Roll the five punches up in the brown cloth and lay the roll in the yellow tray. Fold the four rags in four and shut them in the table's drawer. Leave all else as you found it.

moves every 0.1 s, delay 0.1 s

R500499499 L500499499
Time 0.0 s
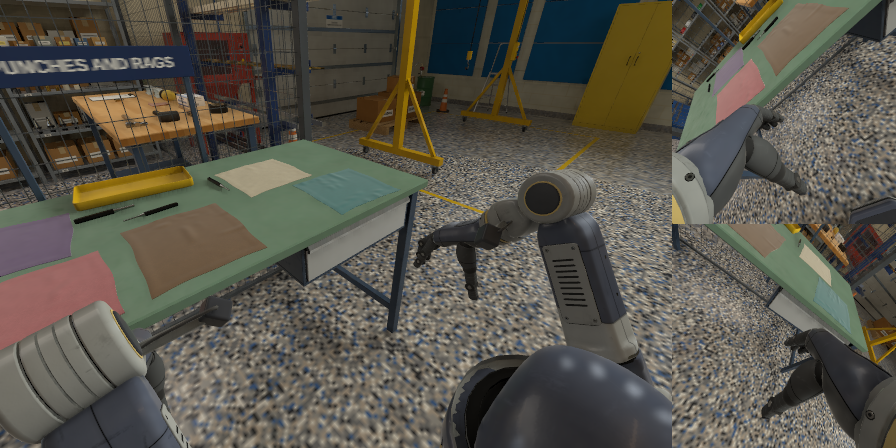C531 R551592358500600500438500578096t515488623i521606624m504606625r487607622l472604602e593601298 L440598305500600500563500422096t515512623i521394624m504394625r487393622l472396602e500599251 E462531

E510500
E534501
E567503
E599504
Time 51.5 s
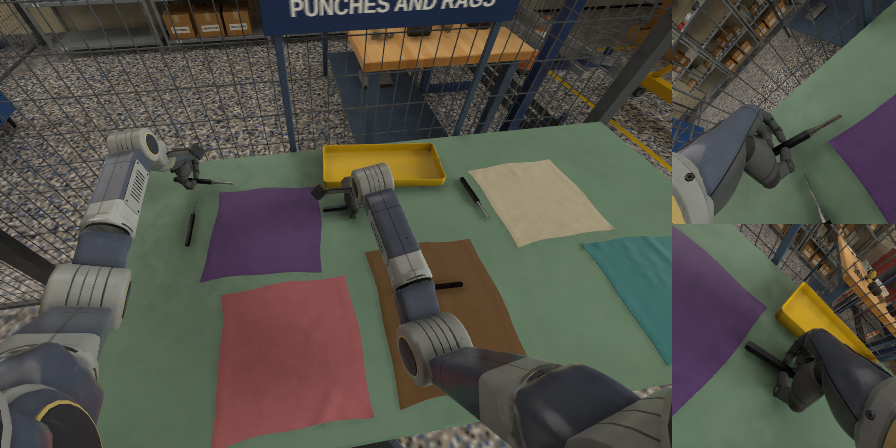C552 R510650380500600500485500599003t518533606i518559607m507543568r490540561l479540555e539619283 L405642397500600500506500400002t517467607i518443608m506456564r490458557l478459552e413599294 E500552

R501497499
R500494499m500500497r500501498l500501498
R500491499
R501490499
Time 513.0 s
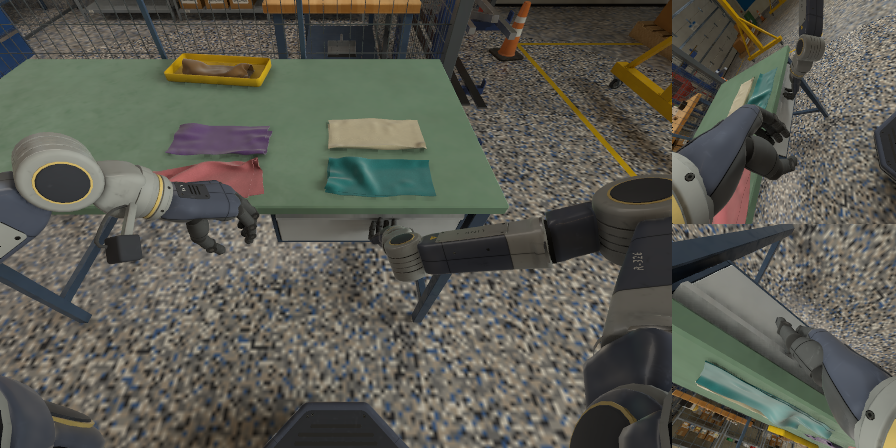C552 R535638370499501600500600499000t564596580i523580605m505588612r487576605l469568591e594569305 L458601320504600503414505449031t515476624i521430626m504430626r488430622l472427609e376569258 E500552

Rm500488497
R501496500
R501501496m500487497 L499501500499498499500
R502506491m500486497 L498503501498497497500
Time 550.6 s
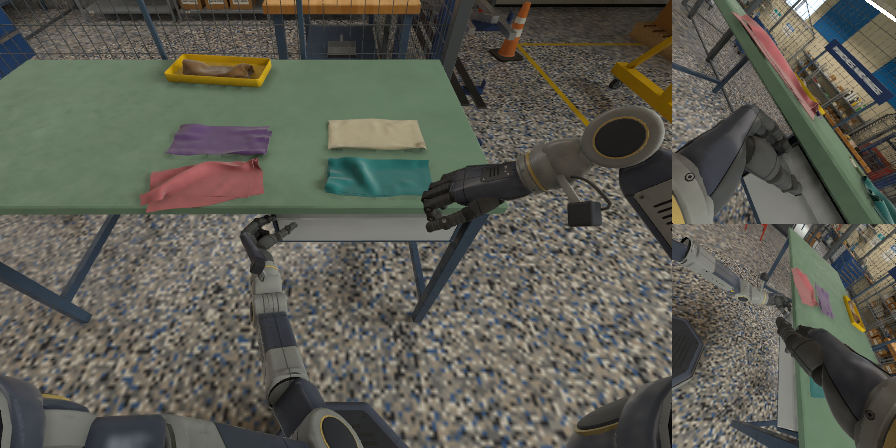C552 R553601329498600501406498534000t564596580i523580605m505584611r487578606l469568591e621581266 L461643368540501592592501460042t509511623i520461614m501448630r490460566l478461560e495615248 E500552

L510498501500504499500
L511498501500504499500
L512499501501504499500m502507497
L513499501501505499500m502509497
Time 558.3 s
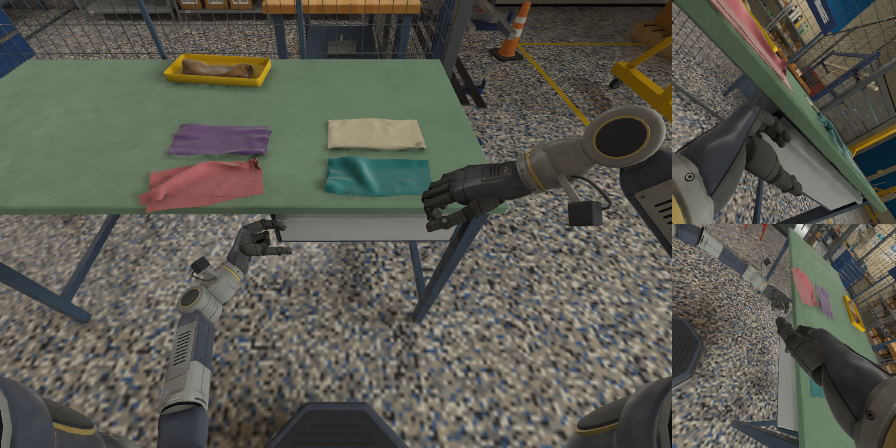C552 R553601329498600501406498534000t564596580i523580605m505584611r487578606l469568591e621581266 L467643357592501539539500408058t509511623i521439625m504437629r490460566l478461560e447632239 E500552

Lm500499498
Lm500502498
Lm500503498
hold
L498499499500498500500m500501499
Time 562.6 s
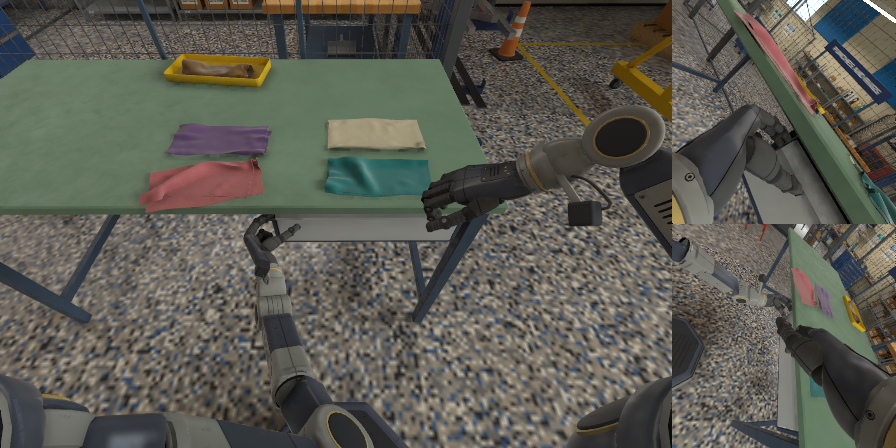C552 R553601329498600501406498534000t564596580i523580605m505584611r487578606l469568591e621581266 L463644368539500592592500461058t509511623i521438625m504438625r490460566l478461560e498613249 E500552

L500499501
Lm500499500
hold
hold
L501500499500501500500m500500501
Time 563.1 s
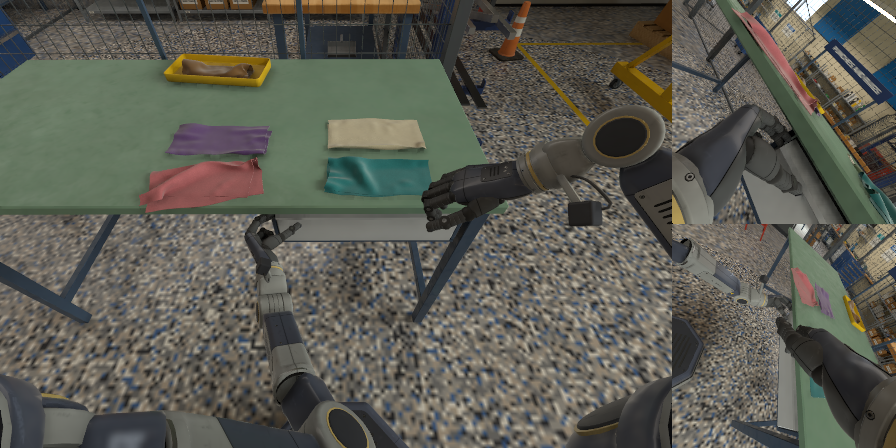C552 R553601329498600501406498534000t564596580i523580605m505584611r487578606l469568591e621581266 L463644368539500592592500461058t509511623i521438625m504437625r490460566l478461560e498613249 E500552

L502500499500502500500m500501501
L503499499500503500500
L505499499500503500500m500503500
L507499500500504500500m500505499
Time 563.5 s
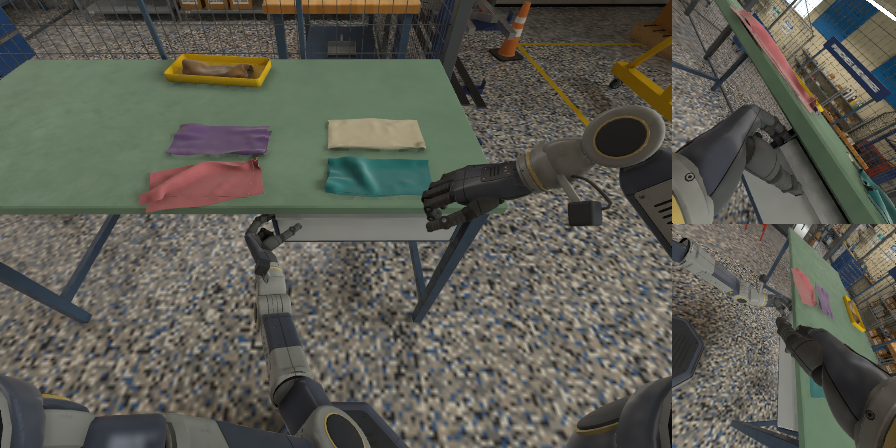C552 R553601329498600501406498534000t564596580i523580605m505584611r487578606l469568591e621581266 L464644368542500591591500458060t509511623i521438625m504435627r490460566l478461560e497614248 E500552

L509499500500504500500i500500501m501508497
L510499500501505500500i501501501m501510495
L512499500501505499500i501502500m501512495
L514499501500505500500i501505499
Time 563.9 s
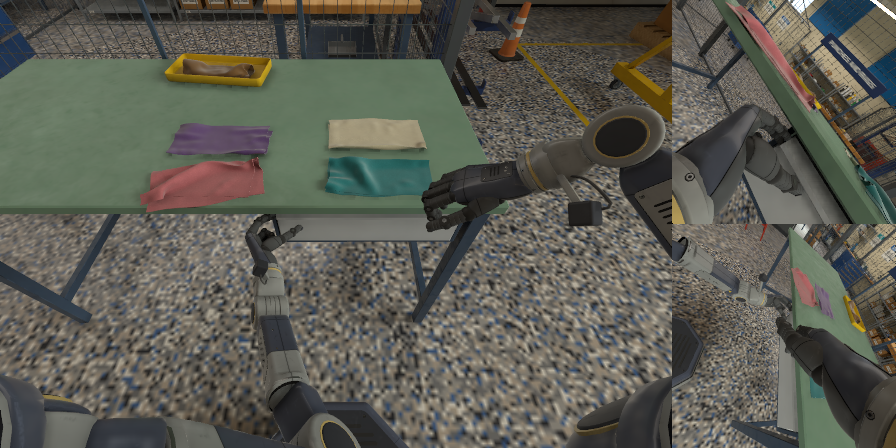C552 R553601329498600501406498534000t564596580i523580605m505584611r487578606l469568591e621581266 L465644367545500589589500455062t509511623i522435626m505432627r490460566l478461560e495616246 E500552

L515498501500506500500i500507498
L517498500501507500500i499507498
L519498500501507500500i498508497
L520498501i497509497
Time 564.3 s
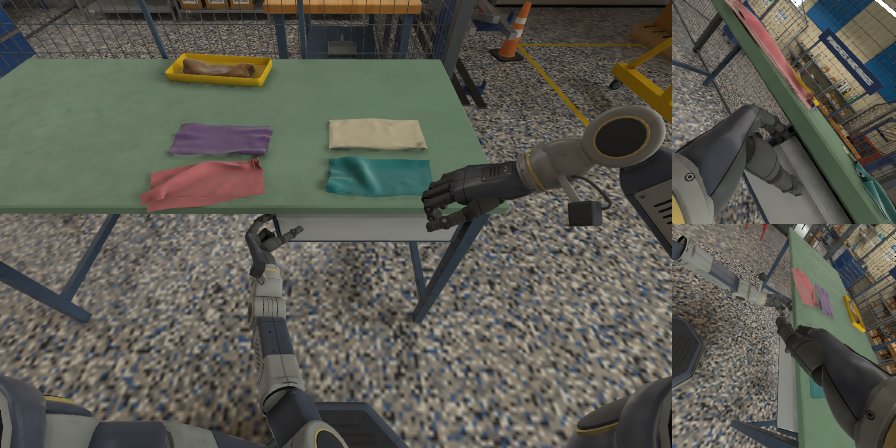C552 R553601329498600501406498534000t564596580i523580605m505584611r487578606l469568591e622581266 L466644367549501587587501451064t509511623i521434626m505430627r490460566l478461560e493618244 E500552

L521498501500506500500i498511497
Li499513496m500516495
hold
hold
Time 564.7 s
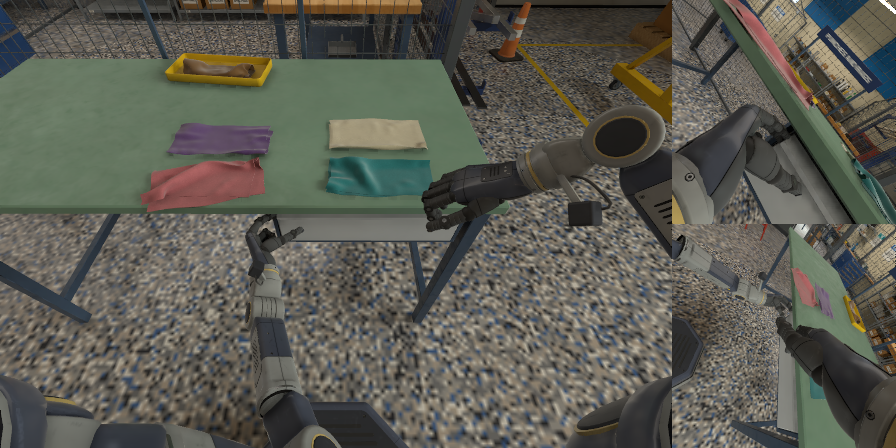C552 R553601329498600501406498534000t564596580i523580605m505584611r487578606l469568591e622581266 L466644367550501587587500450065t509511623i520433626m504429627r490460566l478461560e492618243 E500552

L521499501501505499500
L521499500501506499500
L520499499
L520498499500507500500
L520498499
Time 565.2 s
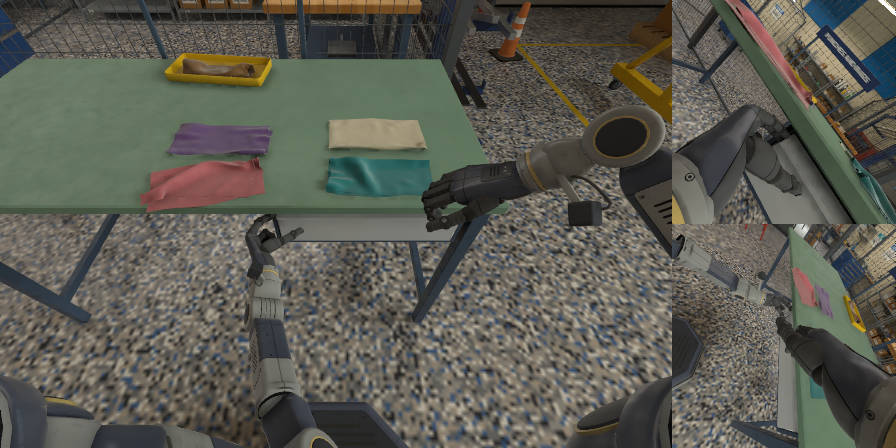C552 R553601329498600501406498534000t564596580i523580605m505584611r487578606l469568591e622581265 L466644366552501586586500448066t509511623i520432626m504427628r490460566l478461560e491619242 E500552

L520499498501506500500
hold
hold
hold
L519498498500506499500
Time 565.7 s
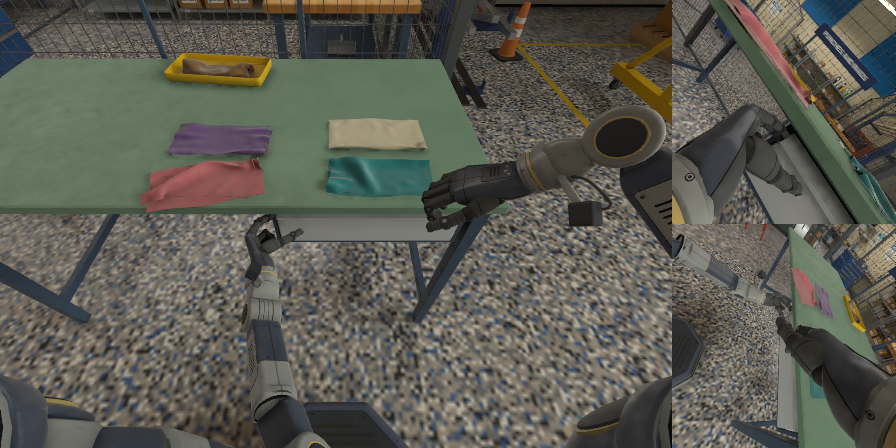C552 R553601329498600501406498534000t564596580i523580605m505584611r487578606l469568591e622581265 L466644365552500585585501448067t509511623i520431626m504426628r490460566l478461560e490620241 E500552

hold
L519499497501506500500
L519499497501506500500
L519498497500506500500
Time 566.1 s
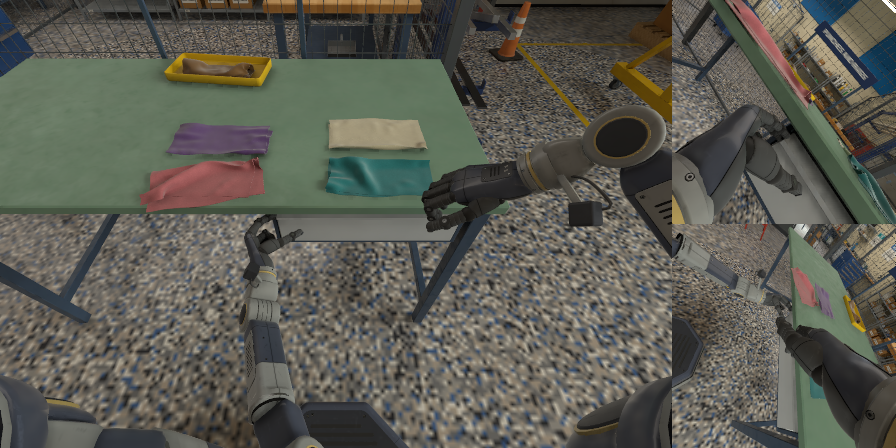C552 R553601329498600501406498534000t564596580i523580605m505584611r487578606l469568591e622581265 L466644365554500584584500446068t509511623i520431626m504425629r490460566l478461560e488621240 E500552

L519498497500506500500
hold
hold
hold
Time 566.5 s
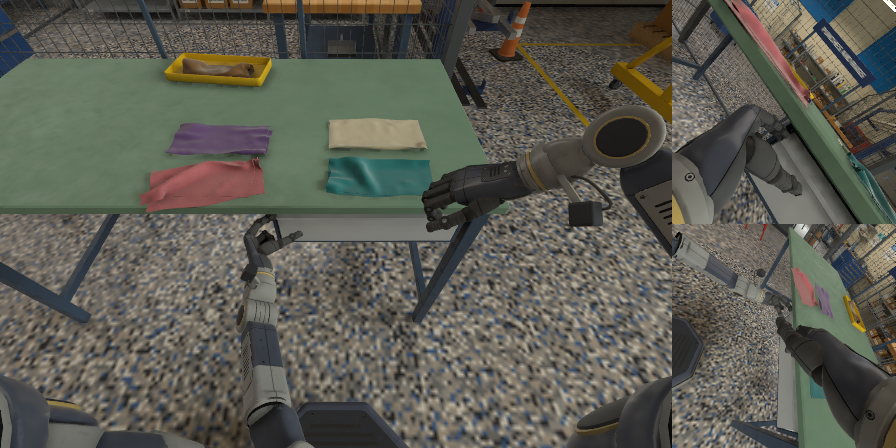C552 R553601329498600501406498534000t564596580i523580605m505584611r487578606l469568591e622581265 L466644364555501583583500445067t509511623i520432626m504425629r490460566l478461560e487621239 E500552

hold
L519499499500506500500
L519499498
L518499498501506499500
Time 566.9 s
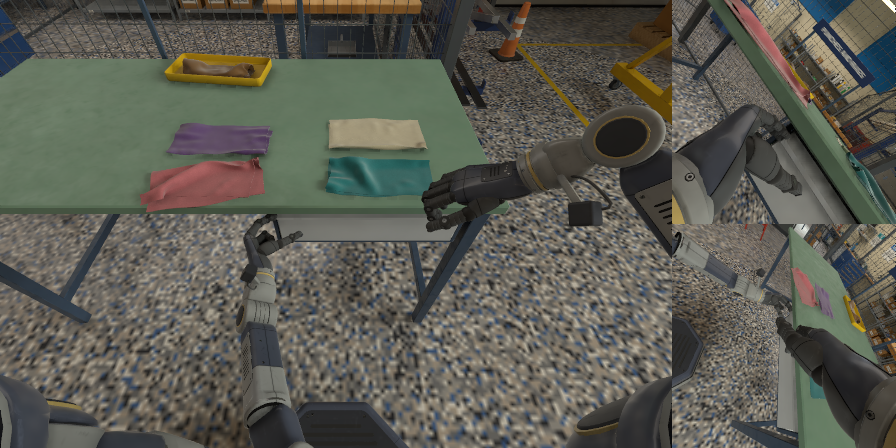C552 R553601329498600501406498534000t564596580i523580605m505584611r487578606l469568591e622581266 L466644364556501583583500444067t509511623i520431626m504428628r490460566l478461560e486622238 E500552

L518499498501507499500
L518499497e489505493
L518499497500506500500e491504494
L518499497
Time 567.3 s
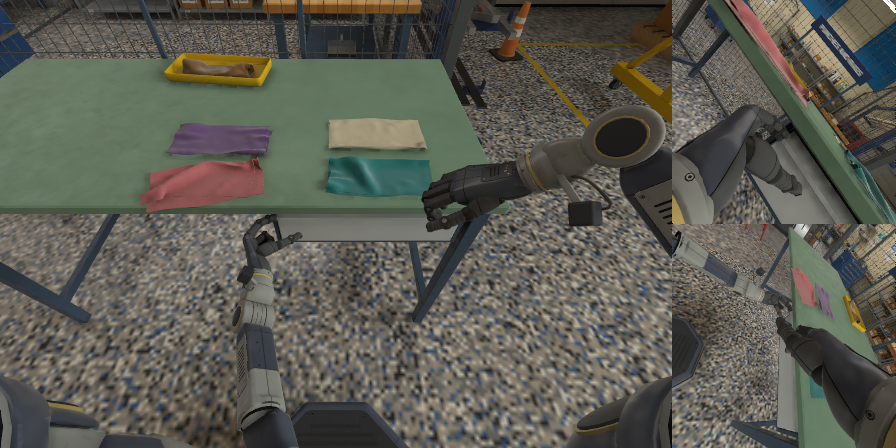C552 R553601329498600501406498534000t564596580i523580605m505584611r487578606l469568591e622581265 L466644363558500581581500442067t509511623i520431627m504427628r490460566l478461560e483623237 E500552

hold
hold
hold
L515499499
L512499499500504500500
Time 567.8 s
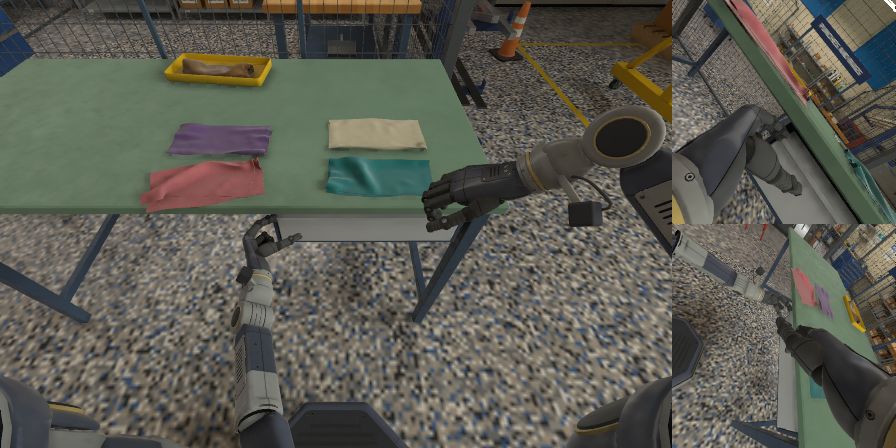C552 R553601329498600501406498534000t564596580i523580605m505584611r487578606l469568591e622581265 L466644363559500581581500441067t509511623i520431627m504427628r490460566l478461560e483624237 E500552

L508499500
L505499500500503500500
L501499500500502500500i500512497m500515495
L497499500501501500500m500511496
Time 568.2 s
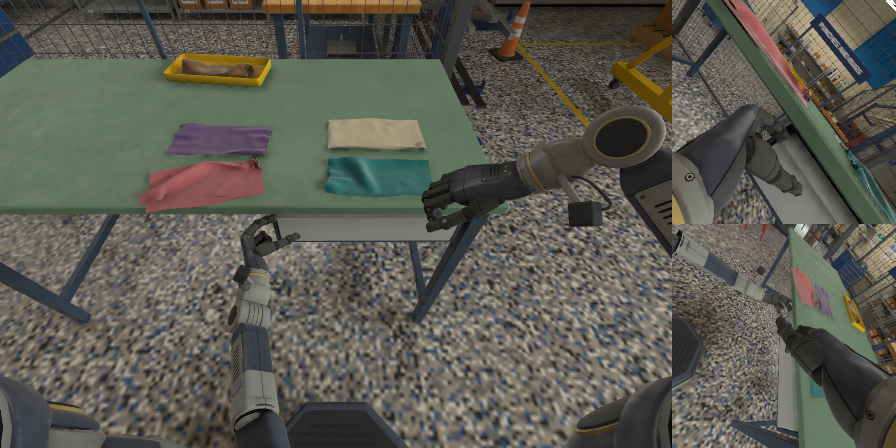C552 R553601329498600501406498534000t564596580i523580605m505584611r487578606l469568591e621581265 L464644363559501581581500441058t509511623i520441624m504434626r490460566l478461560e480625237 E500552

L494499499501500499500i500506498m500511496
L492500497500499499500
L493501493500497500500m500504498
L497502488500497500500
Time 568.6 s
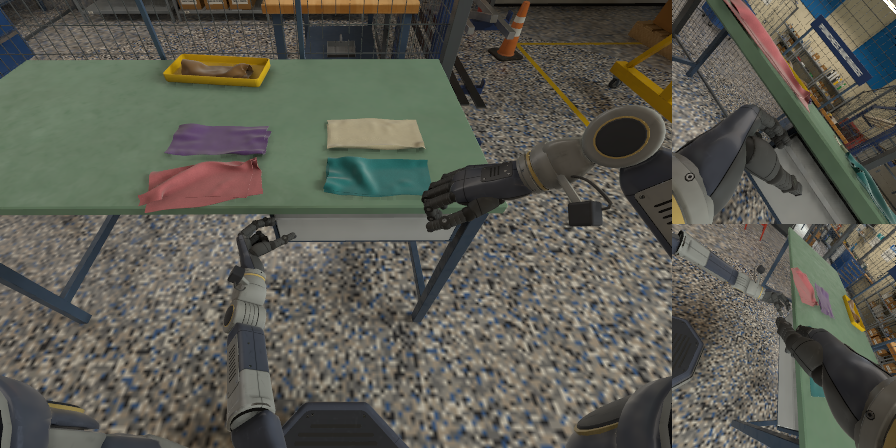C552 R553601329498600501406498534000t564596580i523580605m505584611r487578606l469568591e621581266 L461644363558500581581500442050t509511623i520447622m504445622r490460566l478461560e480624237 E500552

L500504488500497500500
L500506490500497500500
L501510495500497500500
L502512499500498500500
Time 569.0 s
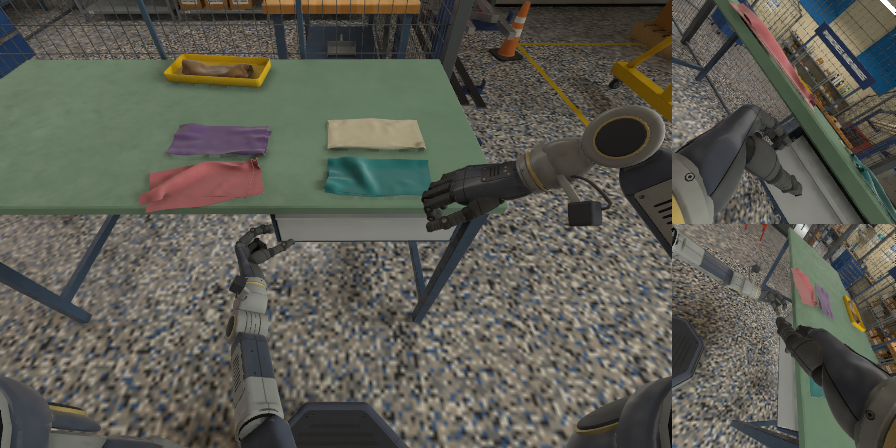C552 R553601329498600501406498534000t564596580i523580605m505584611r487578606l469568591e621581266 L461646359554500584584500446050t509511623i520447622m504446622r490460566l478461560e486621237 E500552

L502513500500498500500
L502513500500498500500
L502512500500498500500
L502512500500498500500
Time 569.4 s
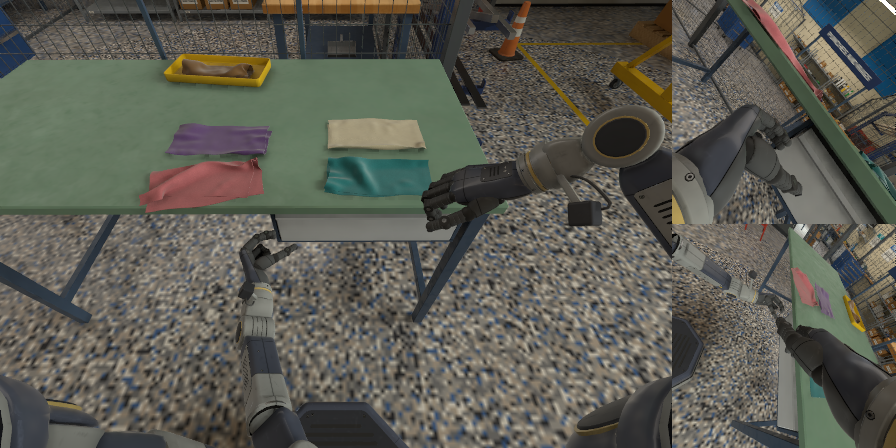C552 R553601329498600501406498534000t564596580i523580605m505584611r487578606l469568591e621581266 L462652359552500586586501448050t509511623i520447622m504446622r490460566l478461560e489620241 E500552

L502511500500498500500
L502510500
L502508500500499500500
L501506499
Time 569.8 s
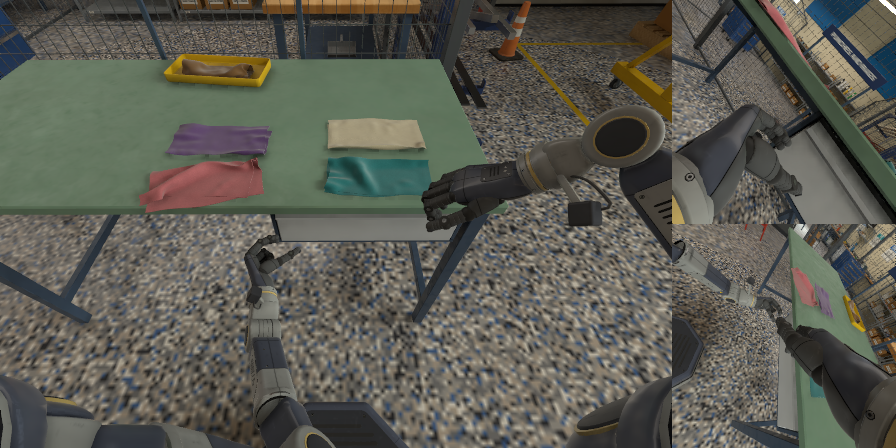C552 R553601329498600501406498534000t564596580i523580605m505584611r487578606l469568591e621581266 L463657359549500587587501451050t509511623i520447622m504446622r490460566l478461560e490619244 E500552

L500503499
L499501499
hold
hold
L498499497500503499500
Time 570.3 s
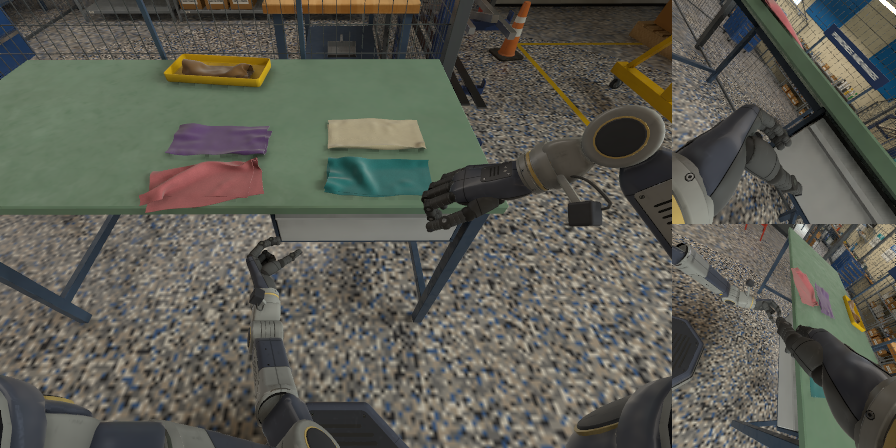C552 R553601329498600501406498534000t564596580i523580605m505584611r487578606l469568591e621581266 L463658359549500587587501451050t509511623i520447622m504446622r490460566l478461560e490619245 E500552

L497498494500506499500
L496497492500508500500
L495497491500511500500e474513482
L494497489500513500500e468514482
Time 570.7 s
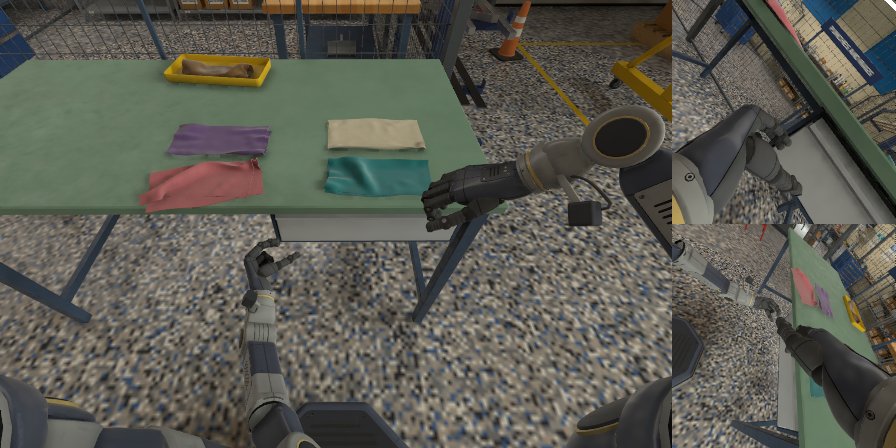C552 R553601329498600501406498534000t564596580i523580605m505584611r487578606l469568591e621581266 L463658357557500582582500443050t509511623i520447622m504446622r490460566l478461560e482624238 E500552

L494495488501514500500e468512485
L495495488501515500500e471510490
L494495489500515500500
L494495489500516500500
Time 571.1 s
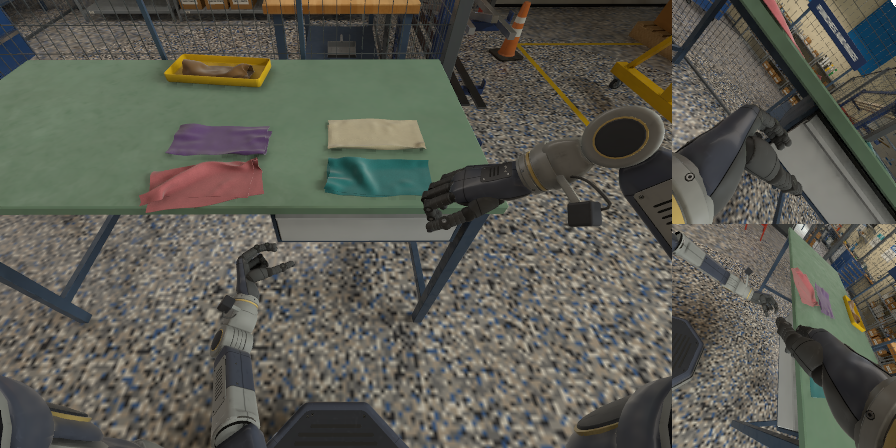C552 R553601329498600501406498534000t564596580i523580605m505584611r487578606l469568591e621581266 L461656351574500568568501426050t509511623i520447622m504446622r490460566l478461560e470628234 E500552

L495496488500516500500
L495496488500515500500
L495496488500515500500
L494495488500516500500
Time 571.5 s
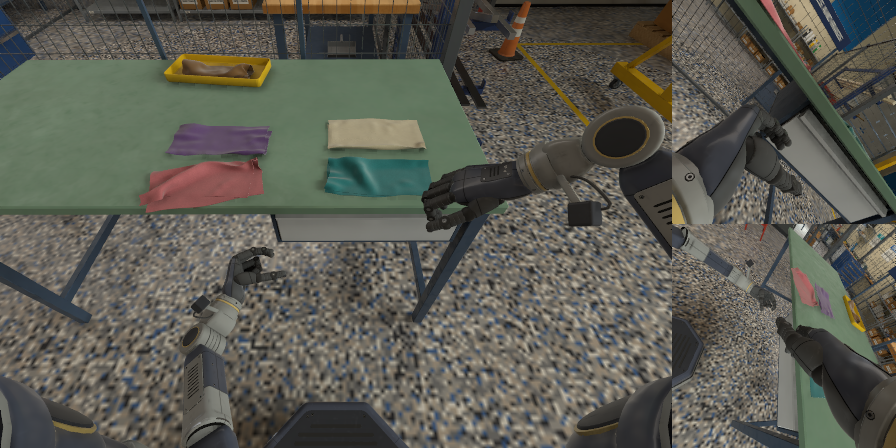C552 R553601329498600501406498534000t564596580i523580605m505584611r487578606l469568591e621581266 L460654346587500549549500413050t509511623i520447622m504446622r490460566l478461560e462630235 E500552

L494495488500516500500
L495496488500516500500
L495496488500515500500
L496495488500515500500
